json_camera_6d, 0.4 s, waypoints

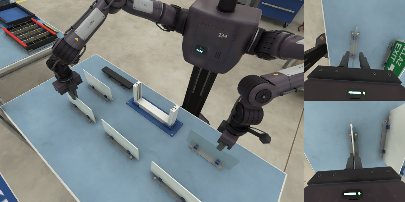R -378 -22 842, -4 63 78, 63 -58 51, 3. L 275 169 674, -4 63 77, -64 58 -51, 30. Base. Camera 762, 4 -63 -77
{"right": {"position": [-0.378, -0.022, 0.842], "rotation": [-0.772, -0.513, 0.376, 0.635, -0.584, 0.507], "gripper": 0.003}, "left": {"position": [0.275, 0.169, 0.674], "rotation": [0.771, 0.511, -0.380, -0.635, 0.580, -0.510], "gripper": 0.030}, "base": [0.000, 0.000, 0.000]}

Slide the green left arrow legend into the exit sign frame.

{"right": {"position": [-0.378, -0.025, 0.838], "rotation": [-0.772, -0.513, 0.376, 0.635, -0.584, 0.507], "gripper": 0.000}, "left": {"position": [0.275, 0.169, 0.674], "rotation": [0.771, 0.511, -0.380, -0.635, 0.579, -0.510], "gripper": 0.030}, "base": [0.000, 0.000, 0.000]}
